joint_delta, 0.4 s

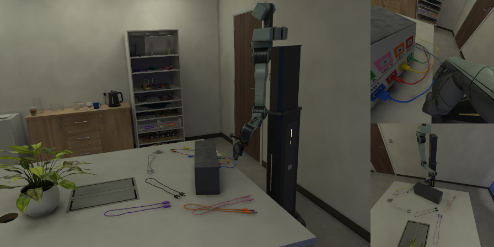R joints -117 1 89 -24 -111 158, 25 346 818, 6 29 -96, 76 -63 -14, 25, tips 22 25 129, 22 88 130, 8 52 90, -13 49 80. Torso joints 781. Base. Camera -1241 1668 1574, 78 -57 -26, -60 -80 -5

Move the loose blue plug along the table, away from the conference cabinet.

R585360647454600343501t500500501i500500500m500500500r500500500 B500500500
